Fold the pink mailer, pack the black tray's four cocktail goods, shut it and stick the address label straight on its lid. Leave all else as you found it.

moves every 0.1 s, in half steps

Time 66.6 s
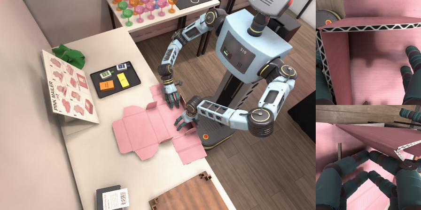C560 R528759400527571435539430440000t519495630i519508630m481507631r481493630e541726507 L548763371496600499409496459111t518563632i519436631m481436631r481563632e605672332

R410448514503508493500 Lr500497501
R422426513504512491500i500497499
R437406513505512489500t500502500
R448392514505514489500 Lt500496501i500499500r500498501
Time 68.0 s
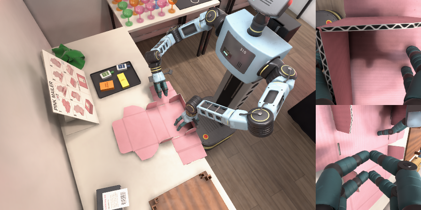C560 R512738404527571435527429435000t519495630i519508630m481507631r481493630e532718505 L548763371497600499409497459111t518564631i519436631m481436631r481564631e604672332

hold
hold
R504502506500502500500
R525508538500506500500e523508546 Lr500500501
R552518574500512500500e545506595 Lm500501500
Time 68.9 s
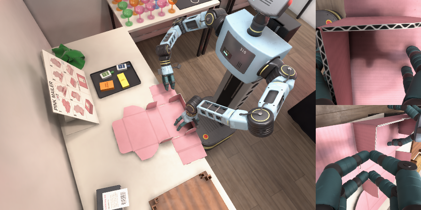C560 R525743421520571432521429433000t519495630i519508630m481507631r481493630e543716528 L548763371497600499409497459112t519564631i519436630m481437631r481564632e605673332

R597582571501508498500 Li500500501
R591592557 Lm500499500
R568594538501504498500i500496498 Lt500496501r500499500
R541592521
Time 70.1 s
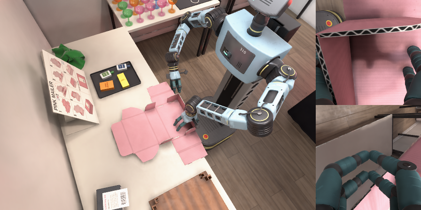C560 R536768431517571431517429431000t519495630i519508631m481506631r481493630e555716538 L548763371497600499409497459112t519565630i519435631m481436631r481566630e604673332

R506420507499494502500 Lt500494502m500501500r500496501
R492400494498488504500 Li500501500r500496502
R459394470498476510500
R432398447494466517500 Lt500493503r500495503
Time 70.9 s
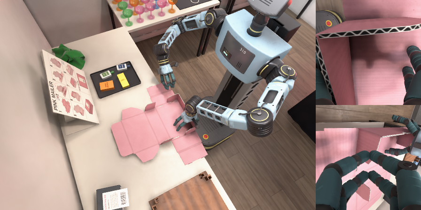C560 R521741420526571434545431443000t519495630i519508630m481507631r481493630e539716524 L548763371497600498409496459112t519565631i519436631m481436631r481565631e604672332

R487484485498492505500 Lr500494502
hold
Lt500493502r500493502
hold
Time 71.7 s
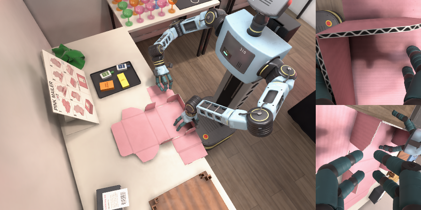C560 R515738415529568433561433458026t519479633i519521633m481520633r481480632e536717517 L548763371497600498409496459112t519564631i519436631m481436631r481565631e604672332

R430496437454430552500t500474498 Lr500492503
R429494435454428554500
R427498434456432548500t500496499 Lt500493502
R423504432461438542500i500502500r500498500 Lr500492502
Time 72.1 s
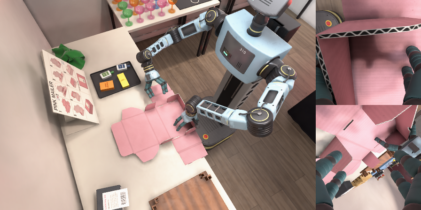C560 R504738405539560430585448502077t518453631i519546631m481546631r481454631e531718502 L548763371497600498409496458112t518564632i519436631m481436631r481565631e604672332

R427518434475456521500
R433540439495482496500t500501500i500499500m500499500
R460554453509500480500i500499500m500499500
R491562472514508480500
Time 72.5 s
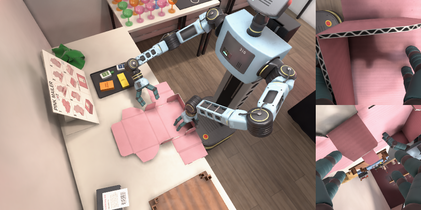C560 R493742395549555433585452522077t519453631i519547631m481546631r481453631e525711482 L548763371496600498409496459111t518563632i519436631m481436631r481564631e604672332

R515558487 Lm500499500
R527550495 Lt500495501
R533530500498500505500
R537508510489492519500
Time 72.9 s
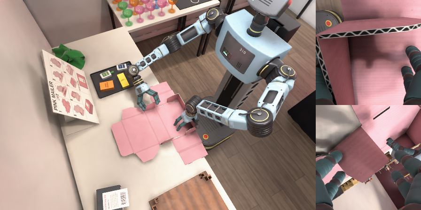C560 R496751394550556433583448518076t519454631i519546631m481546631r481453631e527713480 L548763371497600498409496459111t518563631i519436631m481435631r481564631e604672332

R542490519481486531500 Li500501500
R545484527476482538500e526538569 Lm500501501
R548486529475478539500r500501500 Li500501499
R549492531475478539500r500502500 Lt500496502i500500499
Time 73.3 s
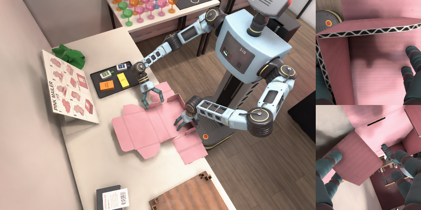C560 R501749397545557431589463528077t519453631i519546631m481546631r481452631e531719490 L548763371497600499409496459110t518563631i519436631m481435631r481564631e604672332

R549500531478478538500r500503500
R549506531480478535500t500502500r500504500 Lr500494502
R550510530484480526500r500505501
R550512525t500503501r500506501
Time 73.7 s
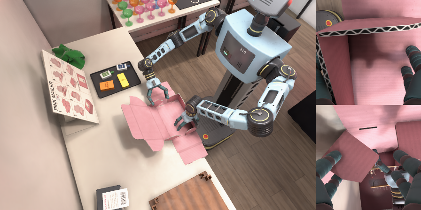C560 R509748402540558429590490542074t519452631i519543631m481546631r481451631e535722501 L548763371497600499409496459111t519563631i519436630m481436632r481563631e604672332

R552514521496492505500
R552518521r500506501 Lt500496501m500501499
R547520513500500500500t499505501r500505500
R535520501498506504500t499505500i500496500m500496500r500504500 Lt500497501r500495502
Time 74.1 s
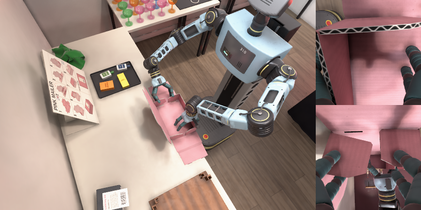C560 R516749406539558428589495545078t519451631i519545631m481546631r481456631e539724508 L548763371497600499409496459111t519563631i519436630m481436631r481563631e604672332

R525518489496508505500t500508500i500490500m500490500r500507500 Li500500501
R517514481496504505500t500512501i500486500m500486500r500510500
R513510475497500503500t500510501i500493500m500492500r500504500 Lr500495502
R512506473t499505501i500499500m500499500r500498500
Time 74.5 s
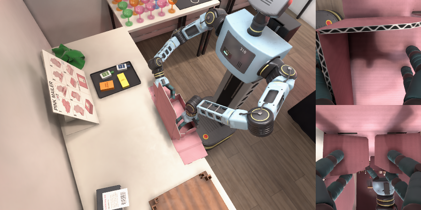C560 R519751404533558426591500541061t520458631i519535631m481535631r481465632e541725510 L548763371497600499409496458111t519564631i519436631m481437631r481563631e604672332

R512504473t499500500i500505500m500505500r500495500 L503504497m500499500
R511502476t499497500i500506500m500506500r500497500 L502494496r500496502
R509502480t499496500i500506500m500506500r500499500 L502470495m500499501e499480502
Ri500505500r500500499 L503440497t500498501e508468497
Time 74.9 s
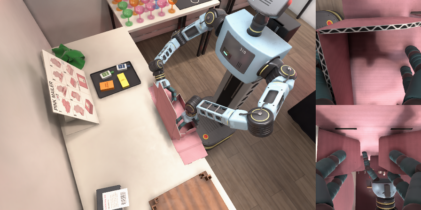C560 R521751401534558426591500542063t519460631i519539631m481540631r481456632e541726507 L548763371497600499409497459110t519563632i519436631m481436631r481563632e605672332

R505502494500498500500t499503500i500495500m500494500r500509500 L509412495503498497500t501500500r500498500e522454490
R505502498 L514394493508498501500t500502499r500503499
Rm500494500r500509500 L522392475521500507500t500503499m500501500r500504498
Rt500493500i500508500m500506500r500498500 L534398450537500515500
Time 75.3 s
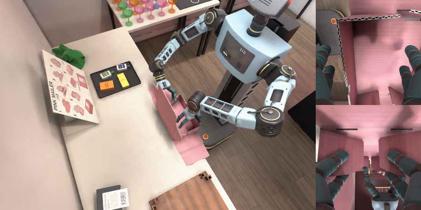C560 R521751400534557426591500542056t519463631i519535631m481536631r481459631e541726507 L549747369498600503409499458110t519563632i519436631m481435632r481562632e611665329

R501502498m500508500r500496500 L535420441543500517500
R499502502t500492500 L529450456531500514500
hold
R498504505
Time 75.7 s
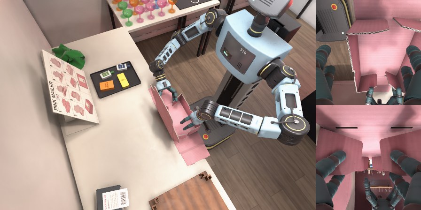C560 R521751400534558426591501542065t519459631i519541631m481543631r481452631e541726507 L554737362490597521409500458112t519564631i519436631m481436631r481564631e628665322

Rm500502500
hold
hold
hold
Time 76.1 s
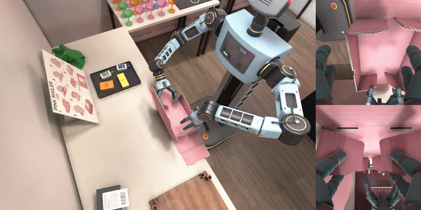C560 R521751400534557426591501542065t519459631i519541631m481544631r481451631e541726507 L554737362490597522409500458112t519564631i519436631m481436631r481564631e628665322

hold
hold
L502500501
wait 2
R502508501 L533506462518490508500t500489500i500511500m500511500r500488500
R503508497501500498500 L563512423537478519500
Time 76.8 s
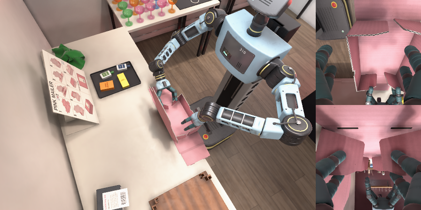C560 R521751400534557426591501542065t519459631i519541631m481544631r481451631e541726507 L554737362489597523410500457107t519562632i519438632m481438632r481561631e630666322

R504510495 L592518390552468526500t500489499i500510499m500510499r500489499
R506510492 L604522378557464530500t500490499i500510499m500510499r500490499
R505512494 L604532378558462531500t500489500i500511500m500510500r500489500
R504512495 L602548388559458529500t500488500i500512500m500512500r500488500
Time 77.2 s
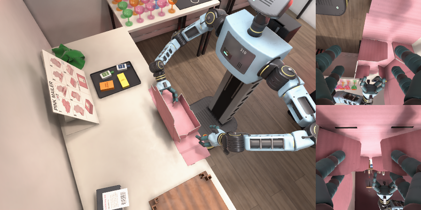C560 R522751399535557426591500542067t519458631i519541631m481544632r481451631e541726506 L571741342466580549420503440074t519545631i519454631m481454631r481545631e659675322

L595572403557454528500t500494500i500512500m500512500r500489500
L590594418556450528500t500495500i500504500m500504500r500495500
Rt500505500i500493500m500491500r500513500 L577612432544454529500t500496500i500505500m500505500r500496500
L561622438531462529500t500495500i500505500m500505500r500494500
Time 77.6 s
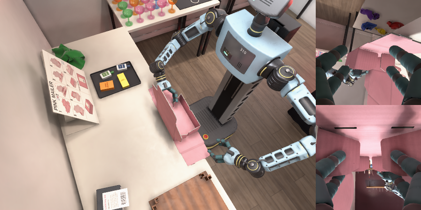C560 R522751399534558426591500542062t519461631i519539631m481540632r481455631e541726506 L584755329442556559436513424059t519537631i519462631m481462631r481538631e671679326

L534628445507478532500t500489499i500517498m500517498r500482498
Rt500492500i500508500m500507500r500498500 L512624455490490533500t500496500i500505500m500505500r500494500
L499590473484498526500t500502500i500497500m500497500r500504500
R500504500
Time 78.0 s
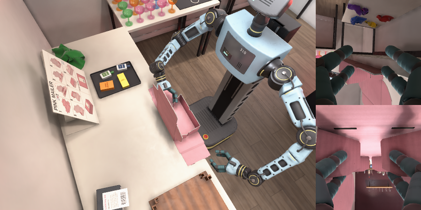C560 R522752398535557426591500542063t519460631i519539631m481541632r481453631e541726506 L587773322430547554440502420050t519534631i519468631m481467631r481532631e661686323

Rt500498500i500501500m500499499r500507500 L496518500m500495500
Rt500503500i500494500m500493499r500512500
hold
Rt500493500i500507500m500505500r500500501
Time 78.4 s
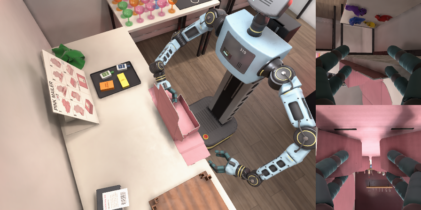C560 R522752399535557426591500542056t519463631i519535631m481537631r481459631e541726506 L586774322429547553440500420055t519536631i519464631m481464631r481536631e660688323

hold
hold
hold
Rt500503500i500495500m500493500r500512500
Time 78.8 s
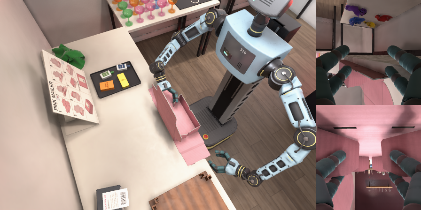C560 R522751398535557426591500542064t519459631i519539631m481542631r481452631e541726506 L586774322430547553440500420055t519536631i519464631m481464631r481536631e660688323

hold
L498500510
Rt499492500i500508500m500507500r500498500 L490502526
L482506545
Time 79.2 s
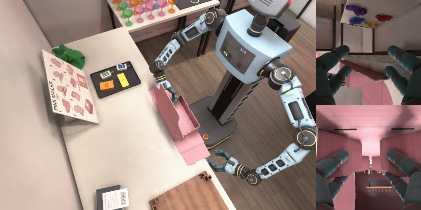C560 R522752399535557426591500542056t519463631i519535631m481537631r481458631e541726506 L586774323430547553440500420055t519536631i519464631m481464631r481536631e660688323

L477506555
Rt500499500i500501500m500499500r500507500 L479488552
Rt500503500i500495500m500493500r500512500 L486448535497506503500
L489408519490516507500
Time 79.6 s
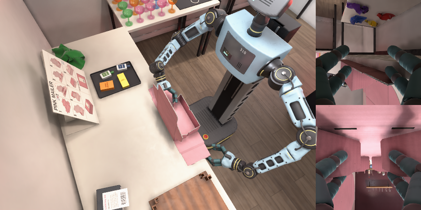C560 R522752399535557426591500542058t519463631i519537631m481538632r481457631e541726506 L582771331430547554439499421055t519536631i519464631m481464631r481536631e662686323

Rt500496500i500502500m500501500r500503500 L489384515480528511500
Rt500491500i500509500m500508500r500497500 L479380517468542518500
L466390522457554527500
Rt500501500i500497499m500496499r500509500 L454404529447564533500
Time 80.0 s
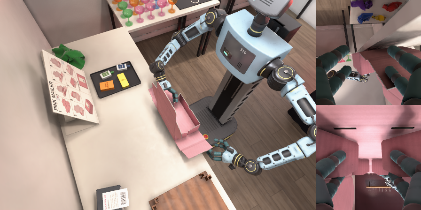C560 R522751399535557426591500542065t519459631i519540631m481542632r481452631e541726506 L579754334438550560424479439055t519536631i519464631m481464631r481536631e669680325

L443422533443570538500
L437440537442574541500
L434456538443576544500e437492478
L433468540444576545500r500501501
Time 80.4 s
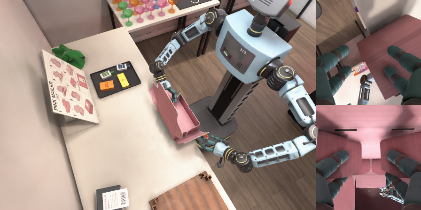C560 R522752399535558426591500542055t519464631i519535630m481536631r481459631e541726506 L569744339451558565416448484055t519536631i519464631m481464631r481535631e664679323

L433476540444576545500
L434484543445576543500r500502501
Rt499491501i500511501m500509501r500496501 L433490546443576542500r500503500
L436498550441574537500r500503500
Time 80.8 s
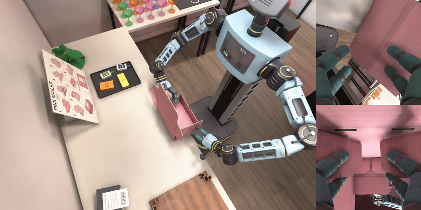C560 R522752399535558426591500542057t519463631i519536631m481539631r481456631e541726506 L559742346464568564435433535055t519536631i519464631m481464631r481535631e651678320

L438504553439570532500
Rt499501500i500496500m500494500r500511500 L446514555437562517500
Re503502499 L455522554436550501500e403468504
L465532548436534486500r500504500e396462512
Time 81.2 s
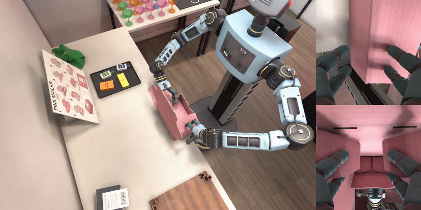C560 R522752399535558426591500542055t519464631i519535631m481538632r481456631e541726506 L551745353477584549459446574055t519535631i519464631m481464631r481535631e638676320

L475542539434518476500e394454520
Rt500494500i500505500m500503500r500502500 L485546528434506472500r500501500
Rt500489500i500511500m500509500r500498500 L495548515430500470500r500499500
L499540506440498473500t500501501
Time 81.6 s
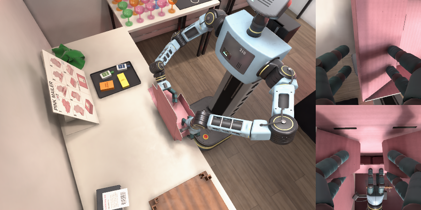C560 R522752399535558426591500542058t519463631i519537631m481539632r481454631e541727506 L549752357493598517459482589056t519536631i519464631m481464631r481538631e621669324

Rt499500500i500497500m500496500r500510500 L500528500460498482500r500498500
hold
L503506499490500498500r500498500
L503502499r500498500
